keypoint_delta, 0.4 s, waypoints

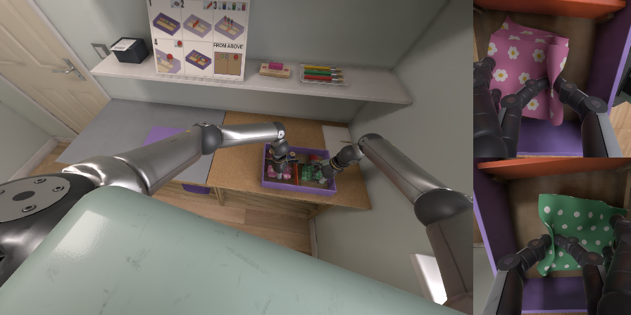R 403 754 351, -22 98 2, 15 2 99, 0, tips 0 -9 147, 23 78 145, 0 9 148, -23 77 145. L 225 756 375, 21 98 -5, -15 -2 -99, 0, tips 0 9 146, 23 -77 145, 0 -9 148, -23 -78 145. Base. Head 19 57. Camera 798, 0 84 54, 100 0 0

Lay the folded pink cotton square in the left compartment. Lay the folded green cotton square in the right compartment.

R500500500496499474504500527t500483498i500521488m500515498r500521488 L501500500494499463505500536t500522499i500480488m500480499r500481489 B500500500
